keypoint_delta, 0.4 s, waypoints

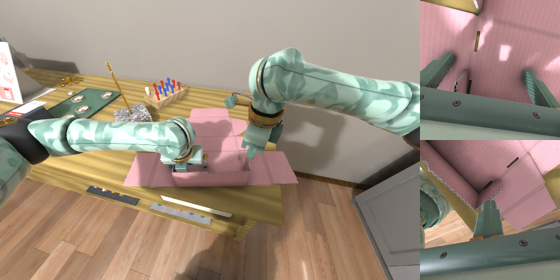R 115 308 245, 1 100 1, 46 -1 89, 0. L -78 411 279, 0 95 31, 100 0 1, 110. Base. Head 0 46. Camera 428, 0 72 70, 100 0 0

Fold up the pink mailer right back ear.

R530513551497501504507500496 L499515499506499499497501499 E500500
